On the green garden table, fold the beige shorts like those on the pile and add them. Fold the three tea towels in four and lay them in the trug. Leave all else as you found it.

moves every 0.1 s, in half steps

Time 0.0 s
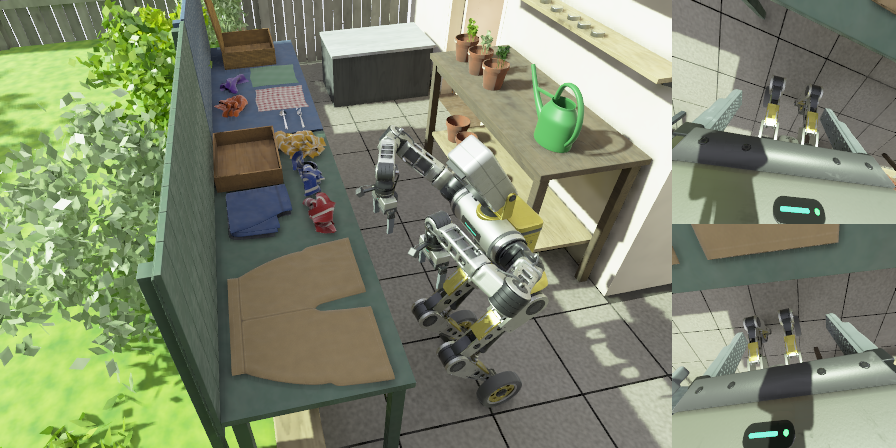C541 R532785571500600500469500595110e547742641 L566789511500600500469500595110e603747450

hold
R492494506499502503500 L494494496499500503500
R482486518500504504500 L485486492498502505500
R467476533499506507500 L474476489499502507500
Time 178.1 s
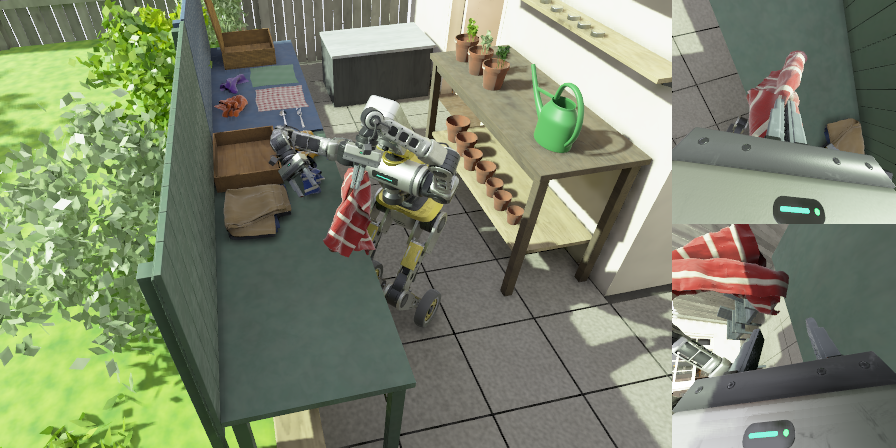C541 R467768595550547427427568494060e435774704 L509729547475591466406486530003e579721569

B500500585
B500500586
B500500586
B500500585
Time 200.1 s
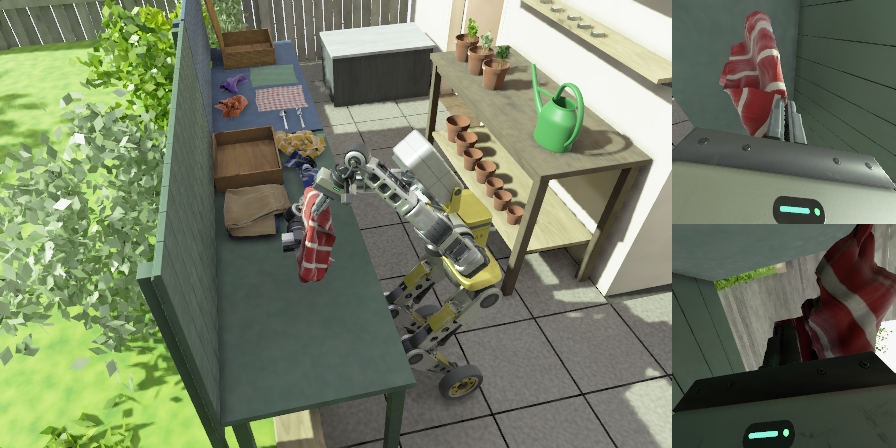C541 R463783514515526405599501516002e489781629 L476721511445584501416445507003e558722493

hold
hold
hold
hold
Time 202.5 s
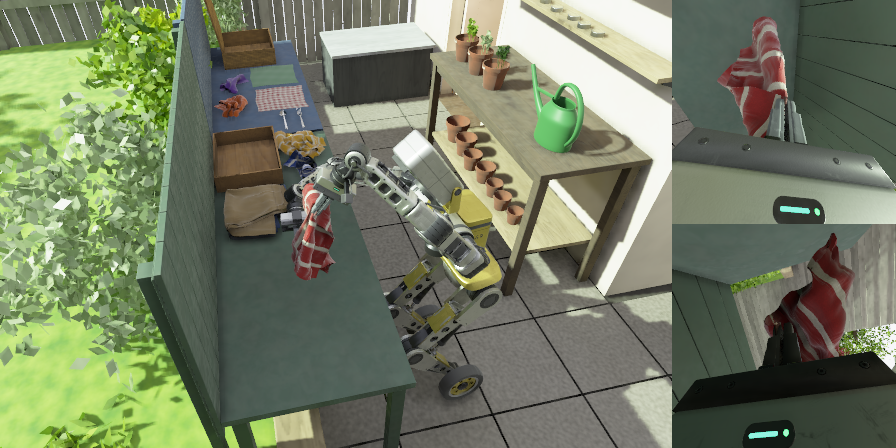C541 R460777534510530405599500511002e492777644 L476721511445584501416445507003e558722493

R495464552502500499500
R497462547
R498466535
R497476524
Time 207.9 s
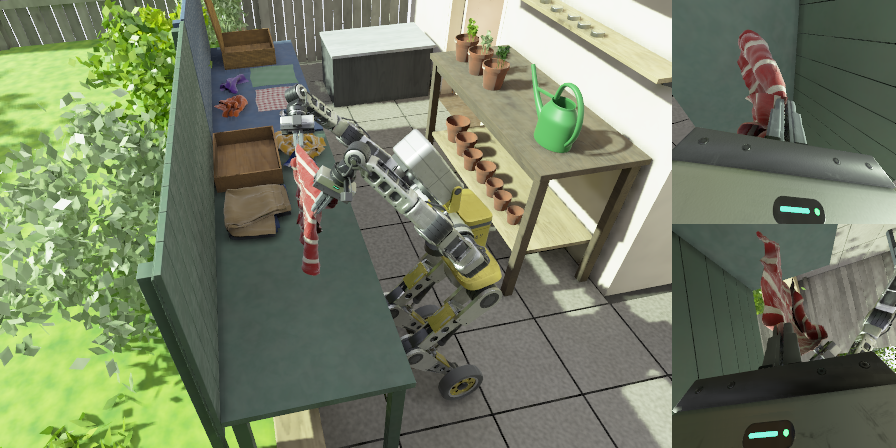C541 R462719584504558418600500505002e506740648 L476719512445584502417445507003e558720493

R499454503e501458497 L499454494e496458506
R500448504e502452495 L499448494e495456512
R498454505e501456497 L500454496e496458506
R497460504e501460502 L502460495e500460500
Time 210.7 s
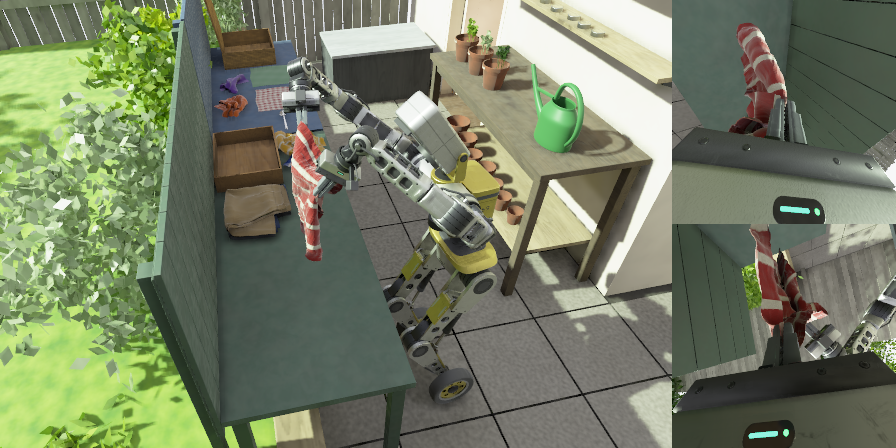C541 R469687560504557418600500505002e504707640 L479703506443581512418443497003e564696475

R517496428 L513564473517498502500e531538434
R514498435 L512566471515500503537e536540439
R513498446 L516568469510500502500e533540447
R508498460 L516570469506500499539e530540453
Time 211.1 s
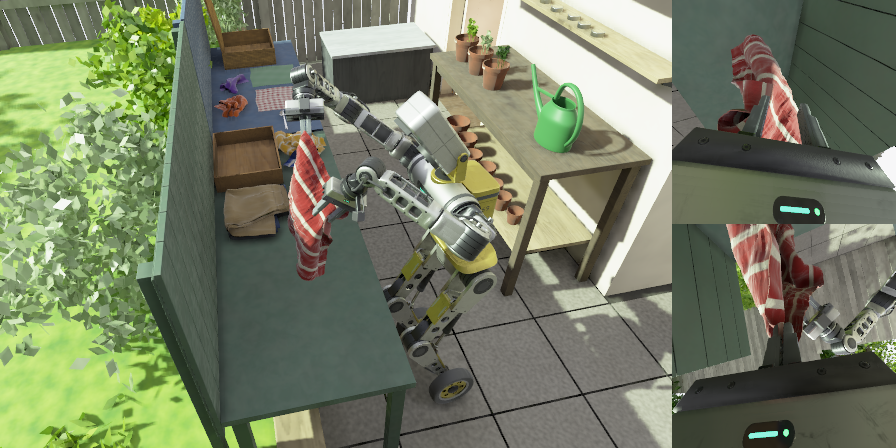C541 R472687546504557418600500505002e504705632 L482717499442579519419442491050e571705462

R505498475 L516568469510498497500
L515566472516498496500
R501500497 L514562475524496494500
L516560478529494494500
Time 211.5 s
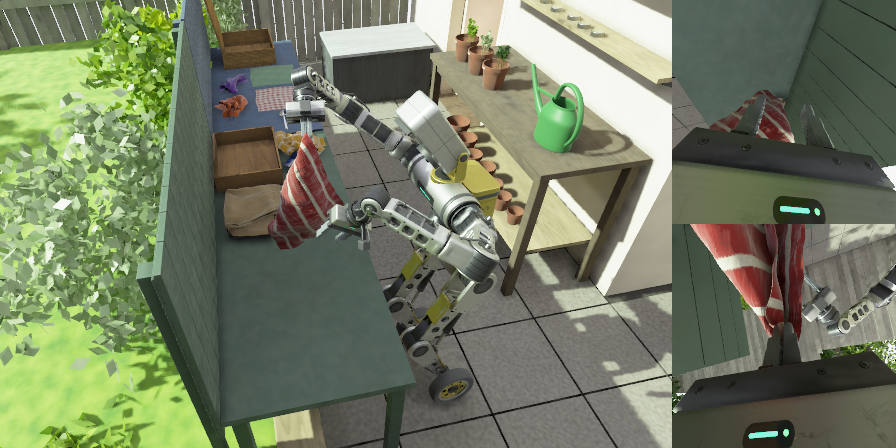C541 R472687544504557418600500505002e504704630 L485731494443577529418447481050e577715453

L516558478531494495500
L514556479531496495500
L514556479530496493500
L514556479530496493500
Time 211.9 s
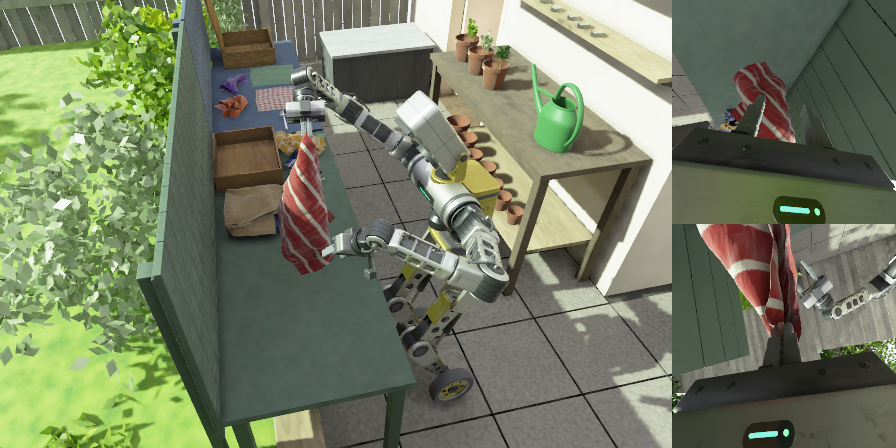C541 R472687544504557418600500505002e504704630 L488744489445571544417456467050e584726446

L514554479531494495500e530538484
L512552480531494495500
L513550482530496493500
L513550482530496493500
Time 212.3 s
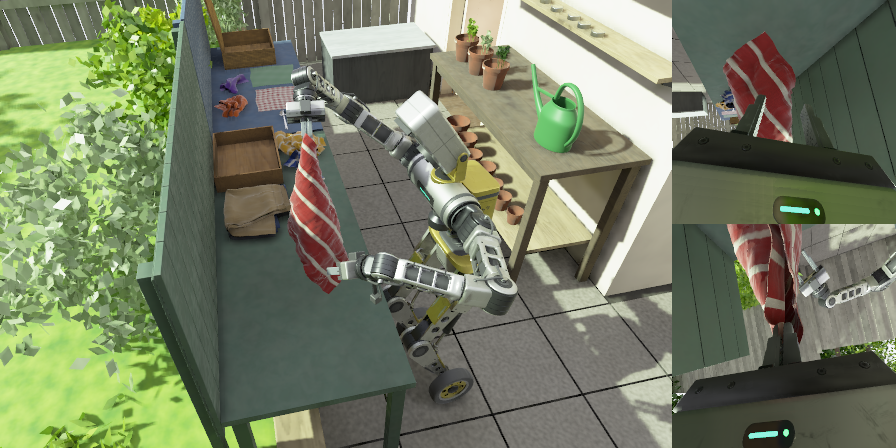C541 R472687544504557418600500505002e504704630 L491755485446561558416469455050e590735443

L512548480531494495500
L511546483531494495500
L511544483530494493500
L511542486530496493500
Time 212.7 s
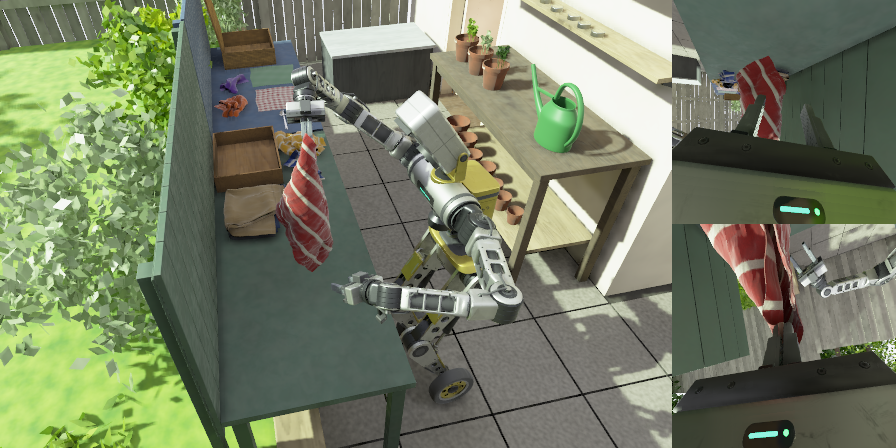C541 R472687544504557418600500505002e504704630 L494765481445549568418484445050e595742442

L511540486529496496500
L511538486529494496500
L508530489524496494500
L505520493518498495500
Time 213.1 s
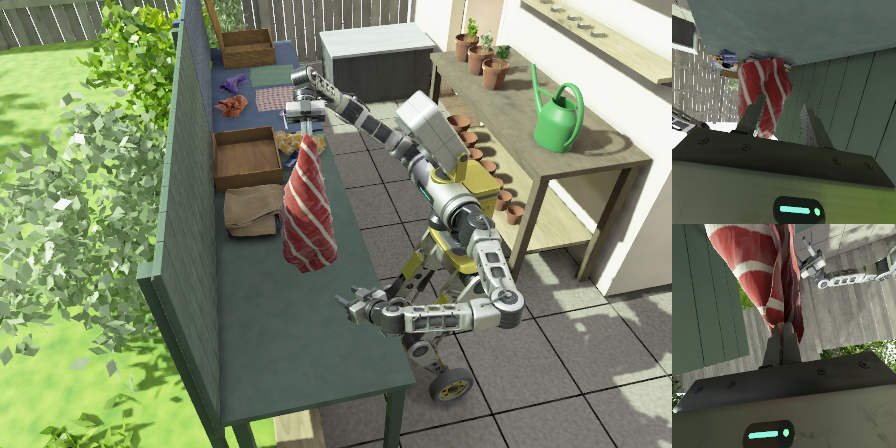C541 R472687544504557418600500505002e504704630 L496772478445536575419498441050e598746442

hold
hold
hold
hold
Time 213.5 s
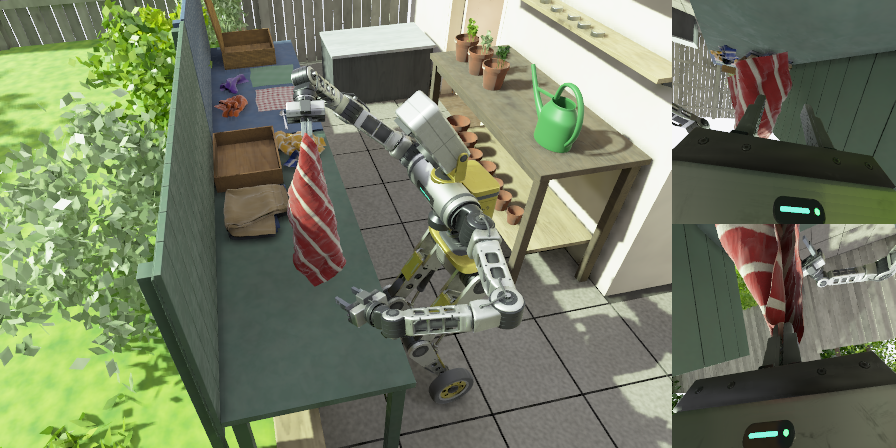C541 R472687544504557418600500505002e504704630 L496773478444535575419500441050e598747442

hold
hold
hold
hold
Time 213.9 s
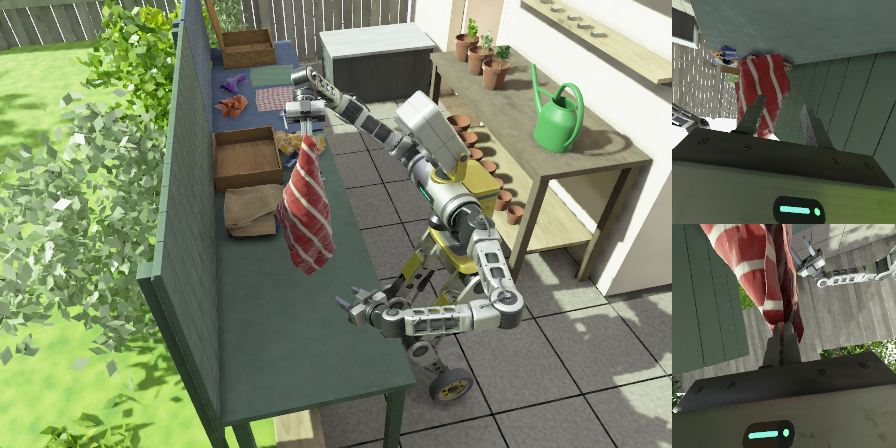C541 R472687544504557418600500505002e504704630 L496773478444535575419500441050e598747442

hold
hold
hold
hold
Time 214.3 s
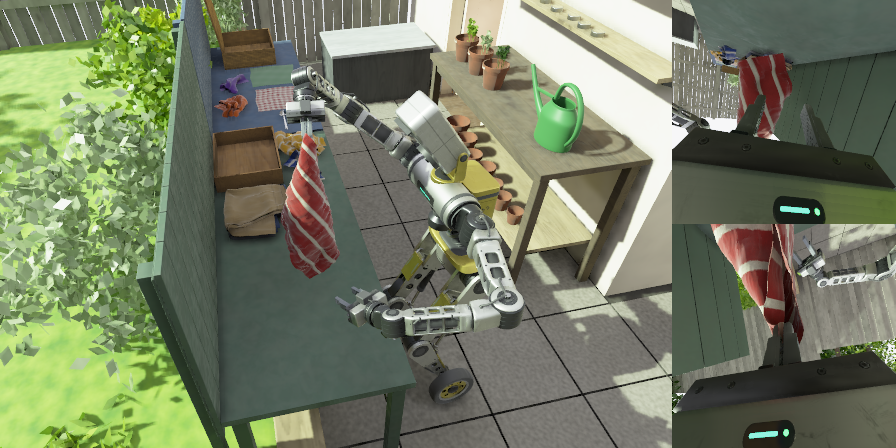C541 R472687544504557418600500505002e504704630 L496773478444535575419500441050e598747442

hold
hold
hold
hold
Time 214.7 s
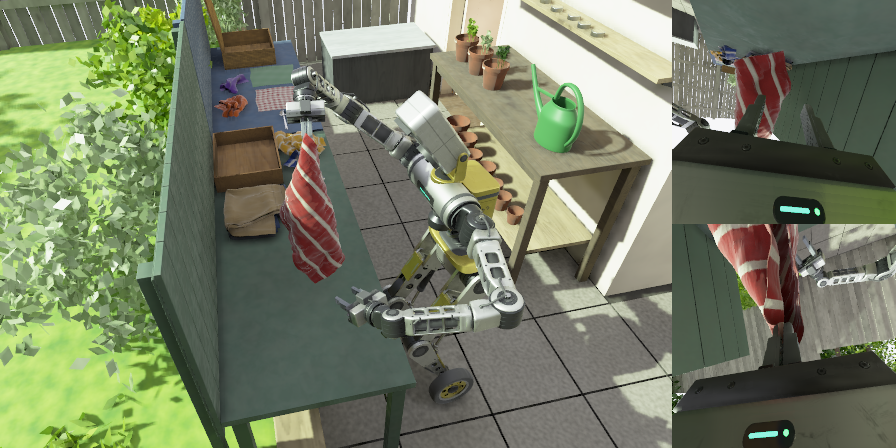C541 R472687544504557418600500505002e504704630 L496773478444535575419500441050e598747442

hold
hold
hold
hold
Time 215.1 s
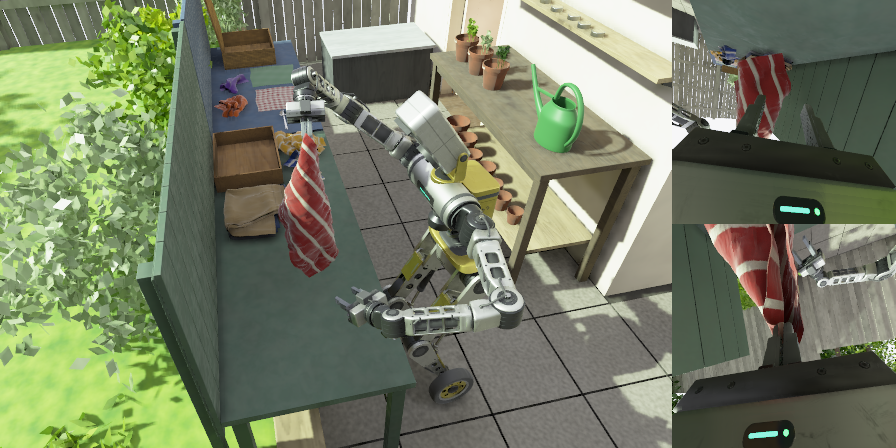C541 R472687544504557418600500505002e504704630 L496773478444535575419500441050e598747442

hold
hold
hold
hold
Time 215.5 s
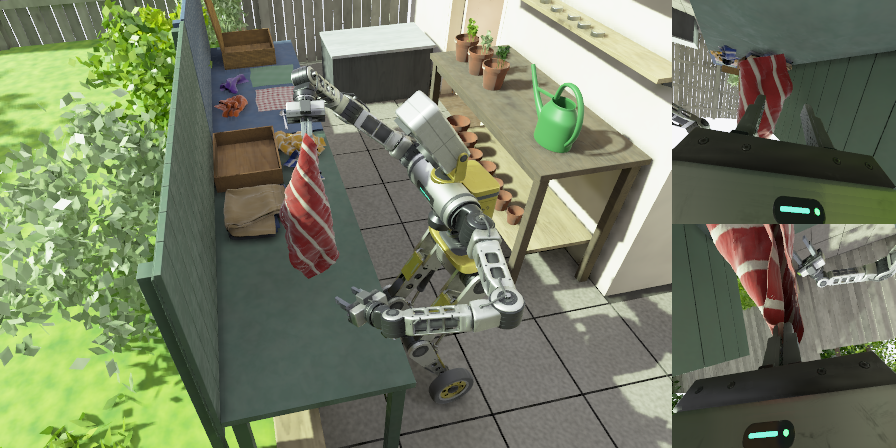C541 R472687544504557418600500505002e504704630 L496773478444535575419500441050e598747442

hold
hold
hold
hold
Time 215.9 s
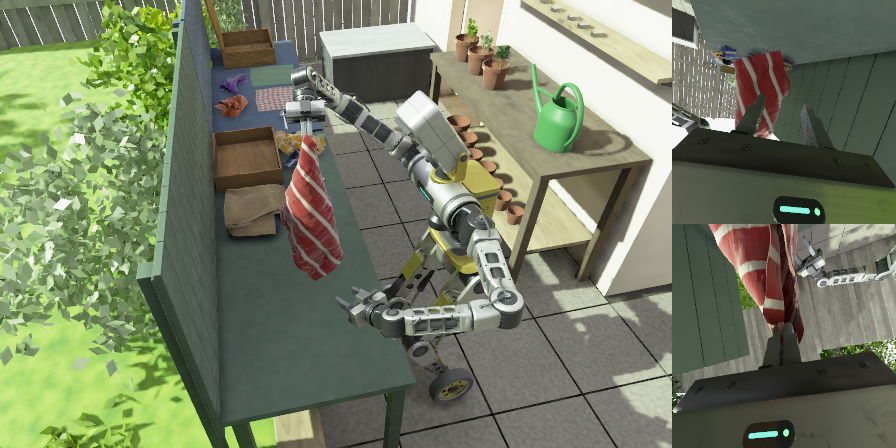C541 R472687544504557418600500505002e504704630 L496773478444535575419500441050e598747442

hold
hold
hold
hold
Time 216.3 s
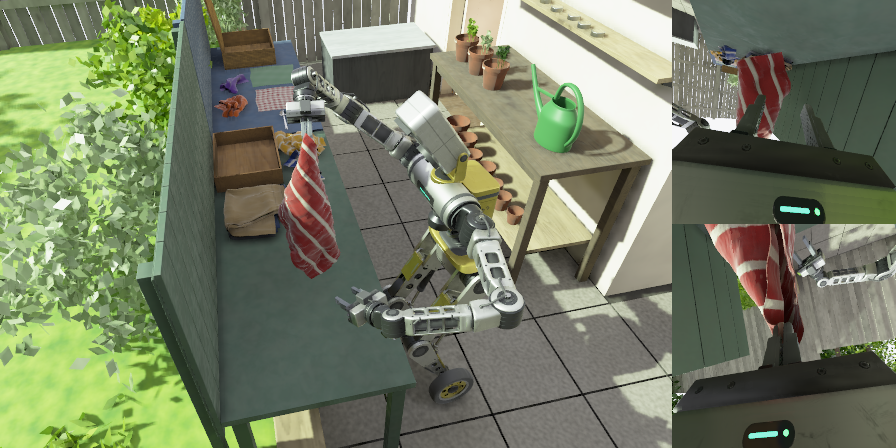C541 R472687544504557418600500505002e504704630 L496773478444535575419500441050e598747442

hold
hold
hold
hold
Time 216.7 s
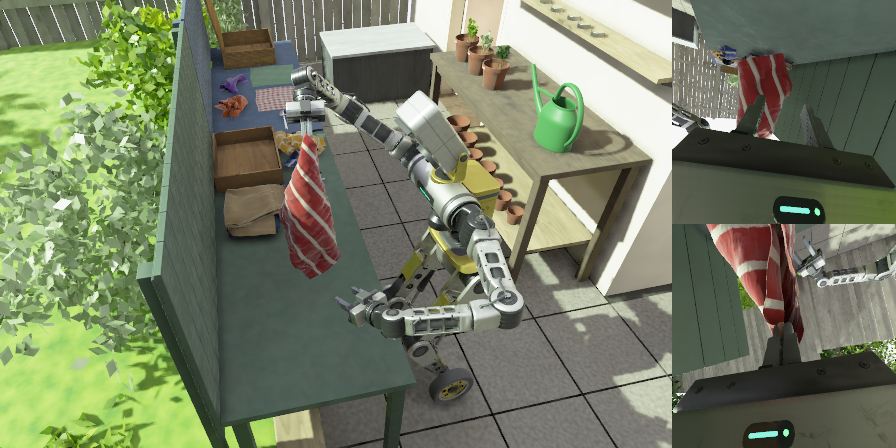C541 R472687544504557418600500505002e504704630 L496773478444535575419500441050e598747442

hold
hold
hold
hold
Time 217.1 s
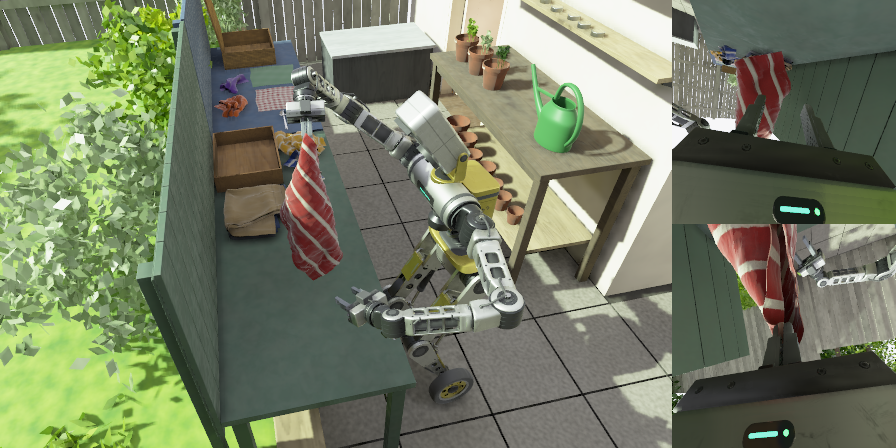C541 R472687544504557418600500505002e504704630 L496773478444535575419500441050e598747442

hold
hold
hold
hold
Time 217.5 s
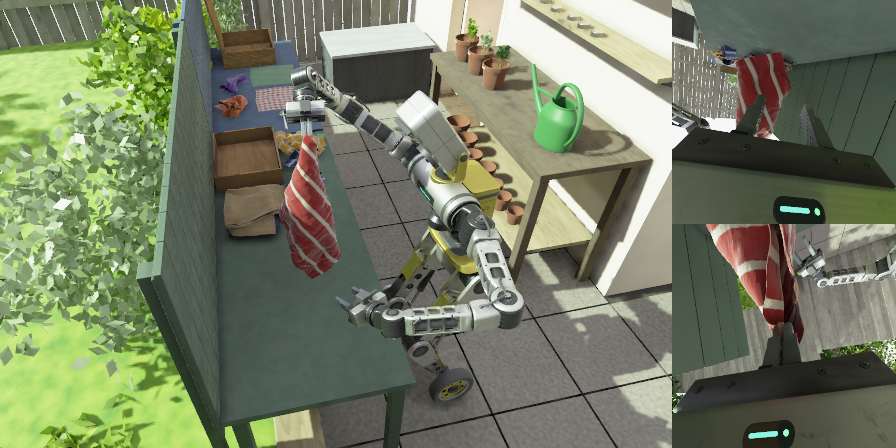C541 R472687544504557418600500505002e504704630 L496773478444535575419500441050e598747442

hold
hold
hold
hold
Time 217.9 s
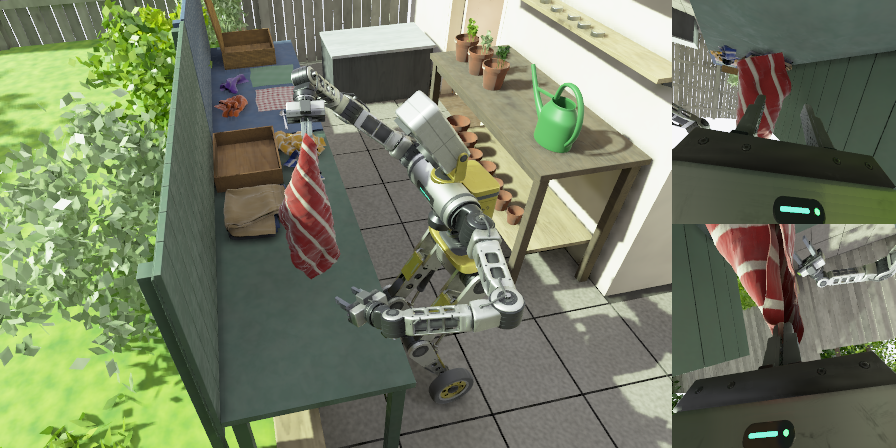C541 R472687544504557418600500505002e504704630 L496773478444535575419500441050e598747442

hold
hold
hold
hold
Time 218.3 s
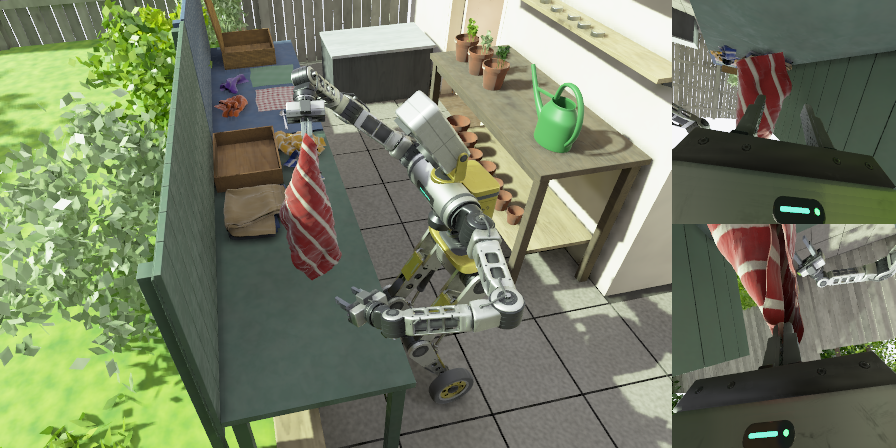C541 R472687544504557418600500505002e504704630 L496773478444535575419500441050e598747442

hold
hold
hold
hold
hold
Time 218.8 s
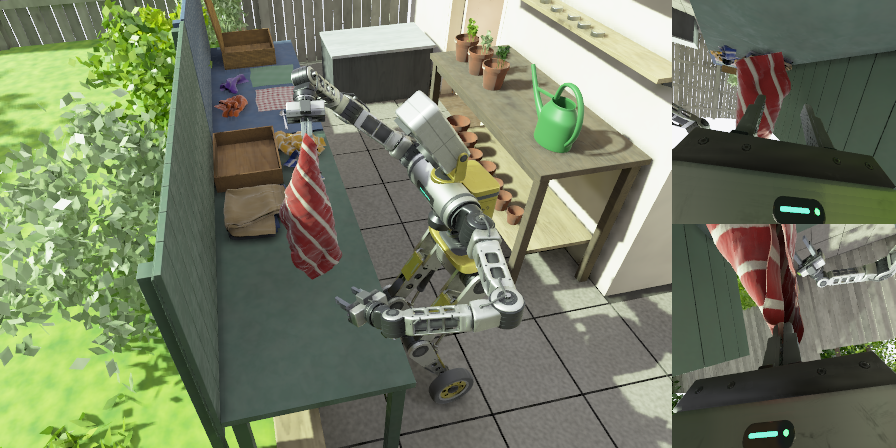C541 R472687544504557418600500505002e504704630 L496773478444535575419500441050e598747442

hold
hold
hold
hold
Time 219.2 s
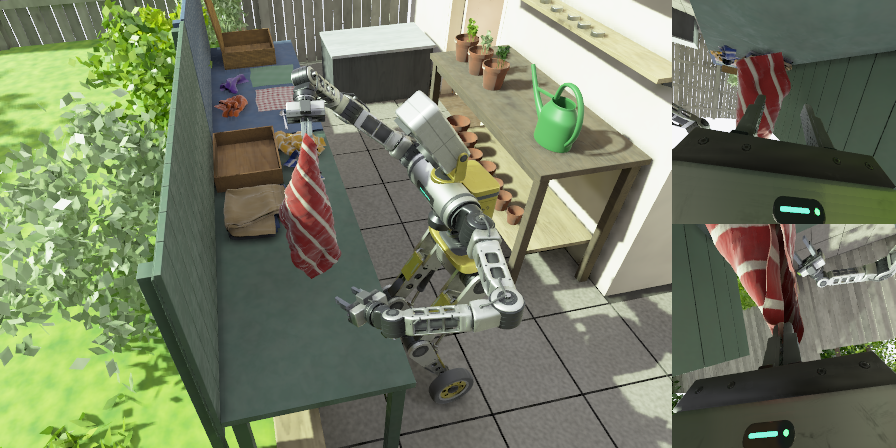C541 R472687544504557418600500505002e504704630 L496773478444535575419500441050e598747442

hold
hold
hold
hold
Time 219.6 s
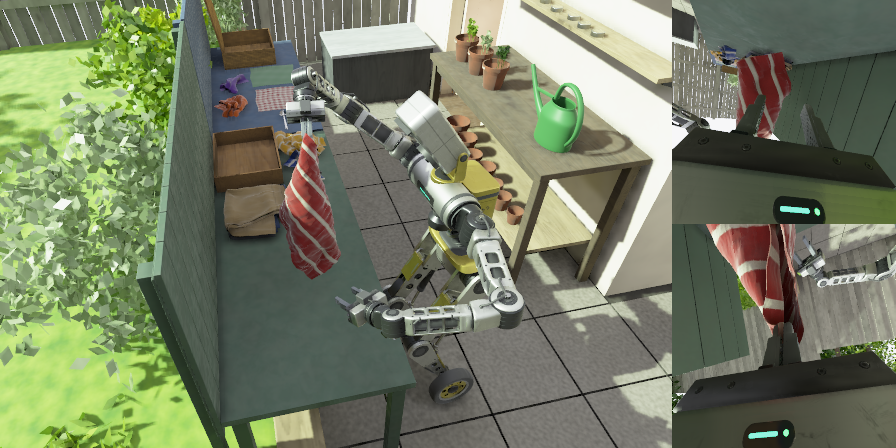C541 R472687544504557418600500505002e504704630 L496773478444535575419500441050e598747442

hold
hold
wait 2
R497500499500504500500
R496500497500512500500
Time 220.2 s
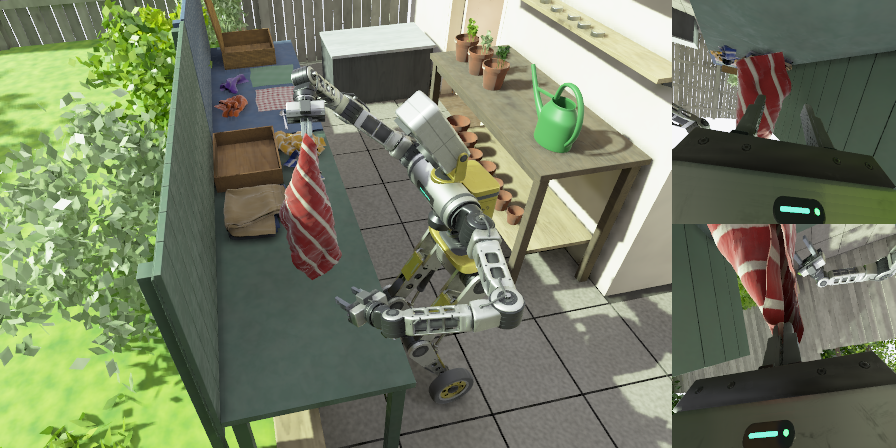C541 R472687544503557418600500504002e504704630 L496773478444535575419500441050e598747442

R495498498498520501500
R495498498498524501500
R494498496500526500500
R491500496500528500500
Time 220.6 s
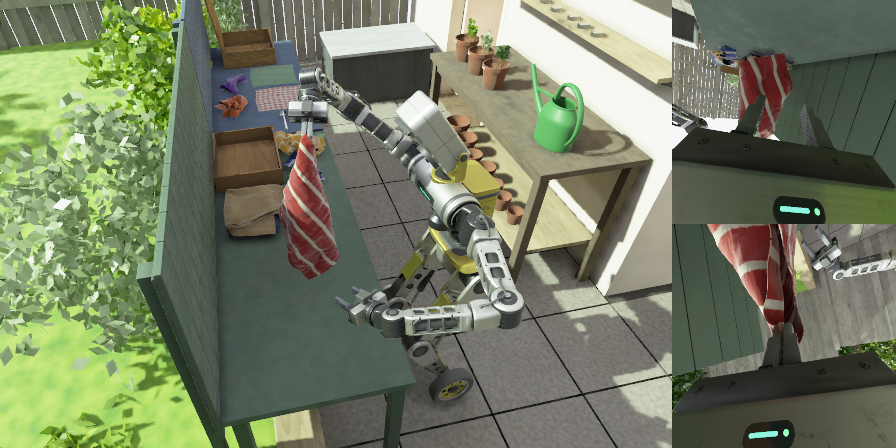C541 R471686543490557418599500488002e505703634 L496773478444535575419500441050e598747442

R493500495500528500500e518482513
R494498496500526500500e519480511
R492496497500526500500
R492498497500528500500
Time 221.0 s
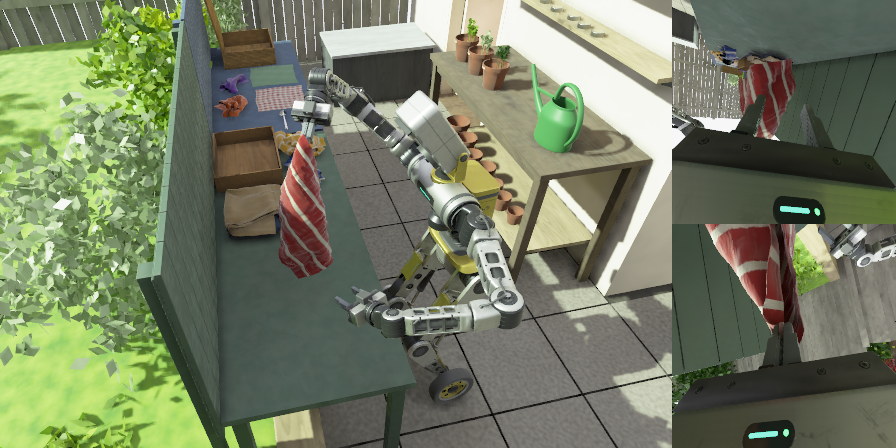C541 R469686542474557422595500468002e509699636 L496773478444535575419500441050e598747442

R492500497500528500500 L500502500
R494500496500526500500
R494498496500526500500
R492498497500526500500
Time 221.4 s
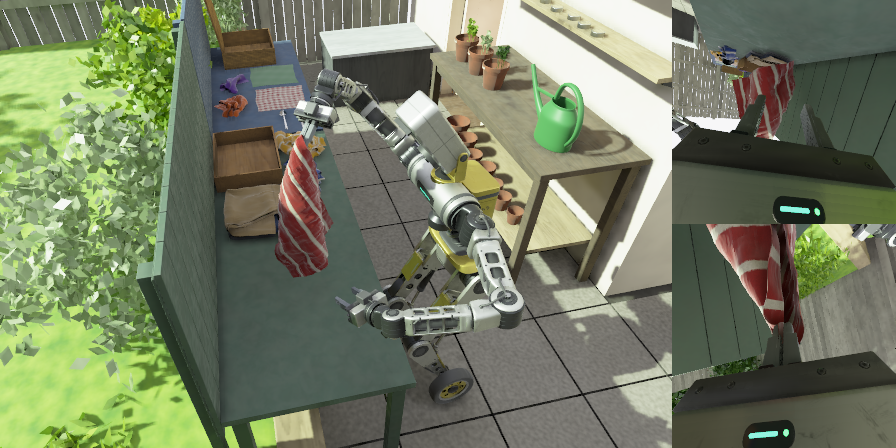C541 R468686542459557429586500450002e513696636 L496773478445535575419500441050e598747442

R494498496500526500500
R492500497500528500500
R492498497500528500500
R494498496500528500500
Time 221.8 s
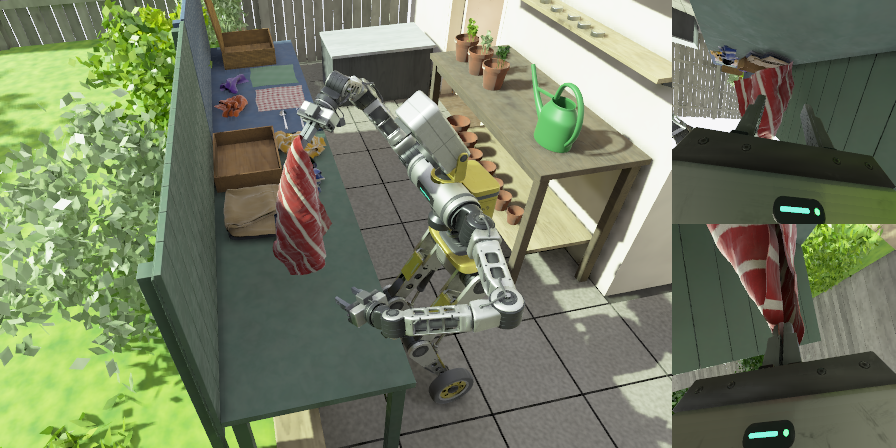C541 R466686541445557439575500433002e516691634 L496773478445535575419500441050e598747442

R492498497500526500500
R494498496500526500500
R493500499500528500500
R495498498500528500500
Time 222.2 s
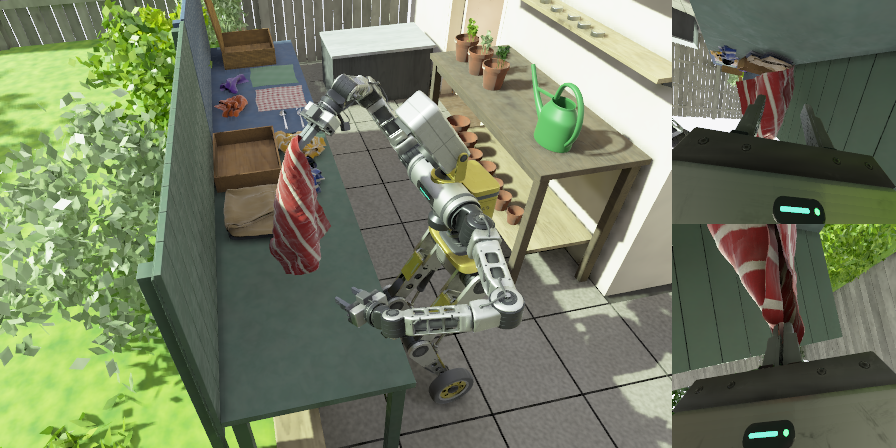C541 R464686541434557451560500420002e520688629 L496773478444535575419500441050e598747442

R494498496500526500500
R494498496500526500500
R495500498500526500500e524486463
R495500498500528500500
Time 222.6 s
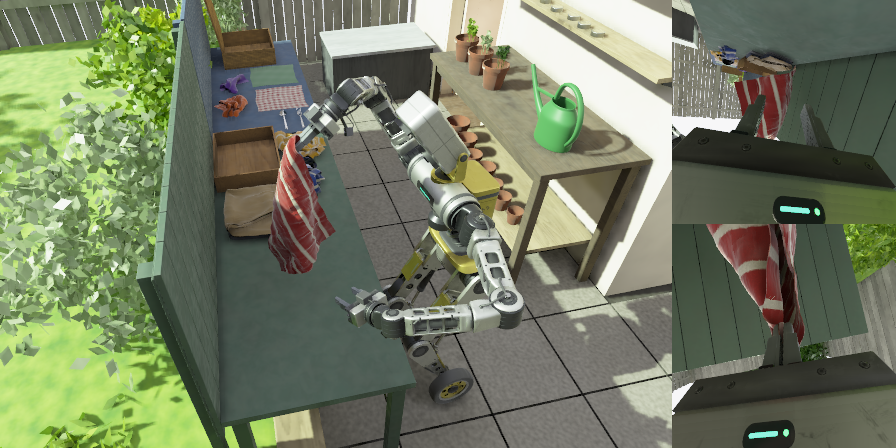C541 R463685540426557464543499410002e525685621 L496773478444535575419500441050e598747442

R495498498500528500500
R492498497500528500500
R494498496500526500500
R495498498501526502500
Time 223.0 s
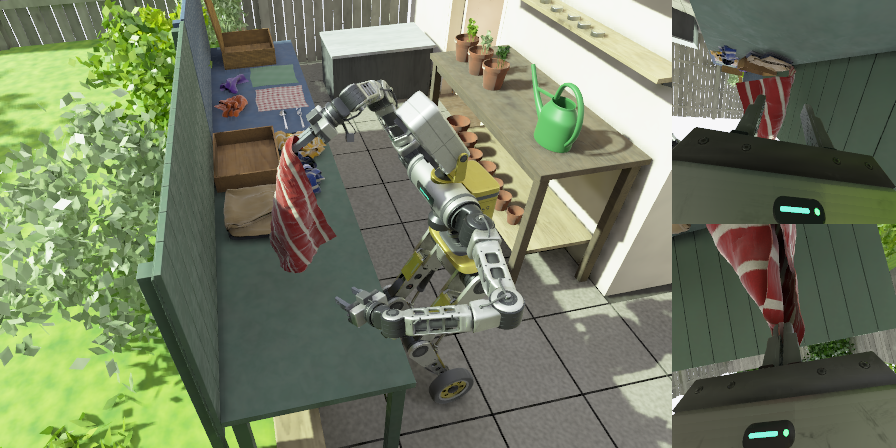C541 R462685539421557480524499403002e528684612 L496773478444535575419500441050e598747442

R495498498501526502500
R495498498500526500500
R496500497500522500500
R496500497500516500500
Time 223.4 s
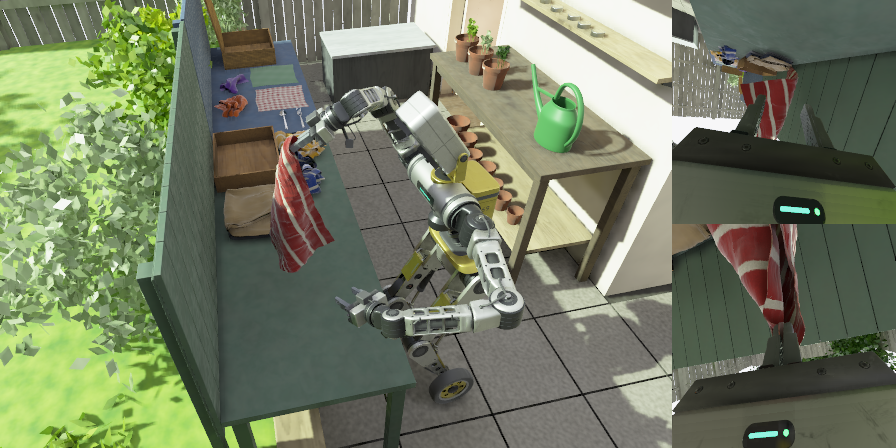C541 R461685539418557495506500400002e530685602 L496773478444535575419500441050e598747442

R499500498500508500500
R500500500
hold
hold
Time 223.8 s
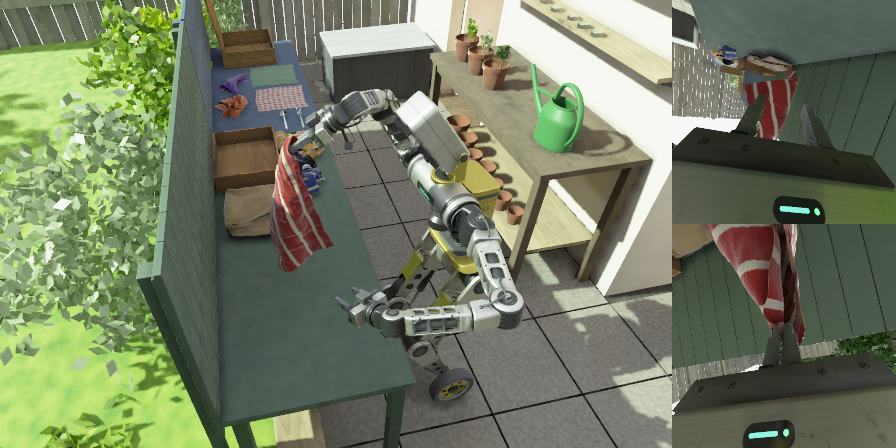C541 R460685539418557498502500400002e531685600 L496773478444535575419500441050e598747442

hold
hold
hold
hold
